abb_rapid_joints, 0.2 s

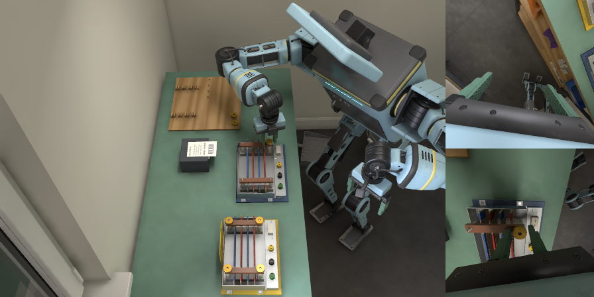R joints 116 40 -83 124 89 -96 -158, 411 -141 90, 1 0 -100, -89 47 -1, 35. L joints 141 65 -92 118 106 -101 54, 429 316 201, -1 0 -100, 0 -100 0, 110. Torso joints 357. Base. Camera 1243 714 1445, -38 -53 -76, -76 64 -7
T_ROB_R: MoveAbsJ [115.6,39.6,-82.6,124.0,88.7,-95.8,-158.2], vmax, fine, tool0;
T_ROB_R: g_MoveTo 34.7;
T_ROB_L: MoveAbsJ [140.9,65.4,-91.9,117.6,105.8,-100.6,53.7], vmax, fine, tool0;
T_ROB_L: g_MoveTo 110.0;
Set_torso [357.4];
Set_base [0.0,0.0,0.0];

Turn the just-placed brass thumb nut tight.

T_ROB_R: MoveAbsJ [115.4,39.7,-82.4,124.0,88.6,-95.9,-160.8], vmax, fine, tool0;
T_ROB_R: g_MoveTo 0.0;
Set_base [0.0,0.1,0.0];
